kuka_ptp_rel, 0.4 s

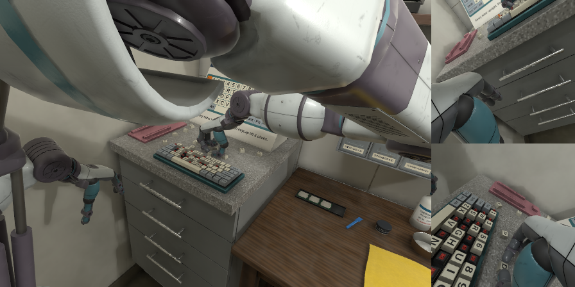R joints 68 45 -85 105 69 -43 -8, 583 -42 872, 0 0 -100, 38 92 0, 3, tips 24 40 133, 27 73 135, 9 54 91. L joints -30 19 -9 137 -5 -60 22, 292 200 782, 2 2 -100, -100 1 -2, 119, tips 22 14 152, 30 -130 154, 6 -130 154. Torso joints 560. Base. Camera -162 -305 1332, 84 28 -47, 35 -93 7

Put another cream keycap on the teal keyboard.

R: PTP_REL {A1 1.08, A2 0.60, A3 0.75, A4 1.85, A5 0.37, A6 -1.62, A7 1.17}
R: GRIP(0.8)
L: PTP_REL {A1 -0.06, A2 0.01, A3 0.02, A4 0.01, A5 0.00, A6 0.05, A7 0.01}
